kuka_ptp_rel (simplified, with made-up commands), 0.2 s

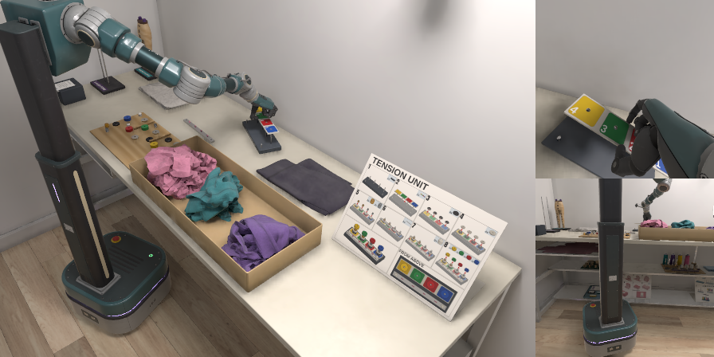R joints 22 61 -40 75 33 -45 66, 539 -499 882, 5 6 -100, 76 -66 0, 27, tips 17 19 107, 17 76 108, 6 45 63, -10 43 56, -22 42 51. Torso joints 855. Base. Camera -912 -1323 1827, 70 39 -60, 48 -87 0

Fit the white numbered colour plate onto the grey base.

PTP_REL {A1 -0.03, A2 -0.47, A3 0.00, A4 -0.52, A5 -0.38, A6 0.13, A7 0.22}
GRIP(11.6)
